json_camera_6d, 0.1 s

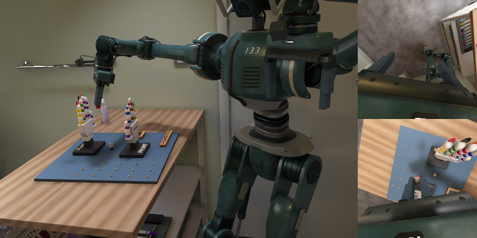R -299 -63 1230, -21 95 22, -33 -28 90, 15. L 226 -44 647, 7 95 32, -58 -22 78, 110. Base. Camera 552, -7 -95 -32
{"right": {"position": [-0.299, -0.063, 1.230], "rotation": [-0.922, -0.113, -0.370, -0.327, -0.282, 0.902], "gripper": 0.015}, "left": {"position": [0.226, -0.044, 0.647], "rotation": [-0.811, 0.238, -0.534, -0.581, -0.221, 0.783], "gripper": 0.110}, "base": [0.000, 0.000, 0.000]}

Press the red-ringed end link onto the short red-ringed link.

{"right": {"position": [-0.257, -0.084, 1.233], "rotation": [-0.712, -0.008, -0.702, -0.689, -0.189, 0.700], "gripper": 0.000}, "left": {"position": [0.226, -0.044, 0.647], "rotation": [-0.811, 0.237, -0.534, -0.581, -0.221, 0.783], "gripper": 0.110}, "base": [0.000, 0.000, 0.000]}
